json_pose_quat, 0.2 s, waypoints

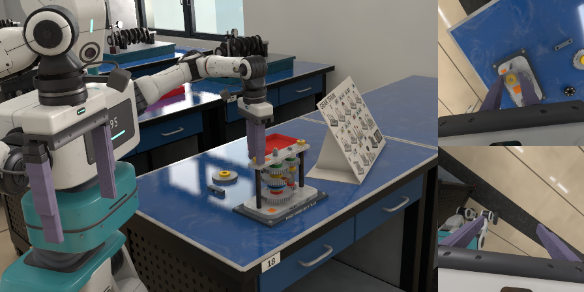R 333 -385 397, 0 0 -100, 0 -100 0, 128. L 370 375 188, 0 0 -100, -69 73 0, 36. Base. Camera 769 -944 731, -34 88 -34, 94 34 -6
{"right": {"position": [0.333, -0.385, 0.397], "rotation": [0.000, -1.000, 0.001, 0.000], "gripper": 0.128}, "left": {"position": [0.370, 0.375, 0.188], "rotation": [0.000, -0.369, 0.929, -0.001], "gripper": 0.036}, "base": [0.000, 0.000, 0.000]}

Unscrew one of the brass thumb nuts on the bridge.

{"right": {"position": [0.333, -0.384, 0.398]}, "left": {"position": [0.371, 0.375, 0.189], "rotation": [0.000, -0.125, 0.992, -0.001]}}
